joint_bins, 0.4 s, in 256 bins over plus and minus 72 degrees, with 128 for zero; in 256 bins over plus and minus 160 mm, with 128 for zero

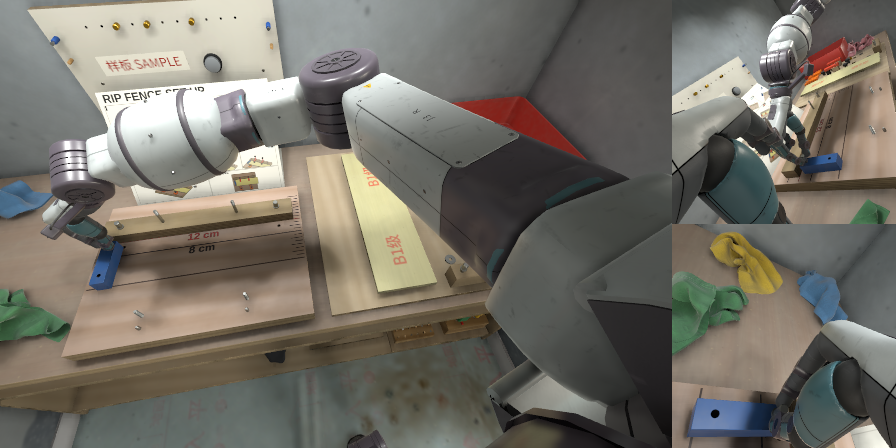R joints 95 7 -99 81 60 -47 38, 708 275 94, -1 1 -100, 67 74 0, 0, tips 22 44 153, 24 71 155, 9 56 79. L joints 44 54 0 78 108 -98 -70, 635 512 240, 9 -33 -94, -22 91 -35, 119, tips 21 14 152, 30 -130 154, 6 -130 154. Torso joints 529. Base. Head -27 54. Camera 143 -34 655, 53 -27 -81, -46 -89 0

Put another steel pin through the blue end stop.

127 128 128 128 128 128 128 1 128 128 128 128 128 128 128 128 128 128 128 128 128 128 128 128 255 128 128 128 128 128 128 128 128 128 128 128 128 128 128 128
